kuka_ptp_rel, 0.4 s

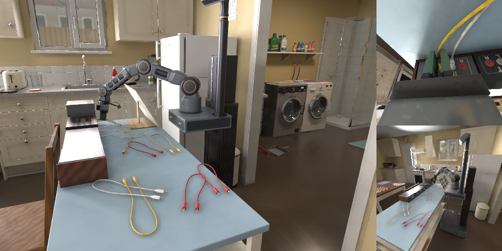R joints 32 63 63 7 47 -37, 589 -312 52, 16 0 -99, -2 100 0, 11. Torso joints 528. Base. Camera 658 1391 472, -37 -89 -28, -92 38 1

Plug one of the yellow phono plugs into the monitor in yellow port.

PTP_REL {A1 -0.46, A2 1.50, A3 -2.94, A4 0.00, A5 0.70, A6 0.44}
GRIP(0.0)
SET_base({forward -0.2, left 0.0, turn_left -0.05})
